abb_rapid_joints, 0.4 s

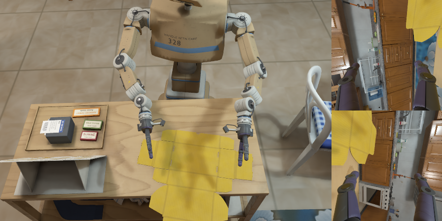R joints 76 8 -67 48 -9 -24 68, 766 -91 1025, 93 28 -25, 24 7 97, 126, tips 0 -75 146, 0 74 147. L joints 72 19 -37 52 -16 -36 49, 784 297 1073, 96 0 -29, -29 0 -96, 126, tips 0 75 146, 0 -74 147. Torso joints 449. Base. Camera 1351 102 2163, -58 -11 -81, -14 99 -4
T_ROB_R: MoveAbsJ [75.9,8.4,-67.5,48.0,-8.6,-24.4,68.3], vmax, fine, tool0;
T_ROB_R: g_MoveTo 126.1;
T_ROB_R: Set_thumb [0.0,-74.5,146.0];
T_ROB_R: Set_index [0.0,73.8,146.7];
T_ROB_L: MoveAbsJ [72.1,19.0,-37.4,51.9,-15.9,-36.3,49.2], vmax, fine, tool0;
T_ROB_L: g_MoveTo 126.1;
T_ROB_L: Set_thumb [0.0,74.5,146.0];
T_ROB_L: Set_index [0.0,-74.0,146.6];
Set_torso [448.8];
Set_base [0.0,0.0,0.0];

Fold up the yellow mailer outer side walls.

T_ROB_R: MoveAbsJ [74.2,8.4,-61.0,50.2,-9.0,-26.4,62.3], vmax, fine, tool0;
T_ROB_R: Set_thumb [0.0,-74.4,146.1];
T_ROB_R: Set_index [0.0,73.6,146.8];
T_ROB_L: MoveAbsJ [71.3,18.5,-33.6,53.9,-15.6,-38.2,45.8], vmax, fine, tool0;
T_ROB_L: Set_thumb [0.0,74.6,146.0];
T_ROB_L: Set_index [0.0,-74.1,146.5];
Set_torso [411.3];
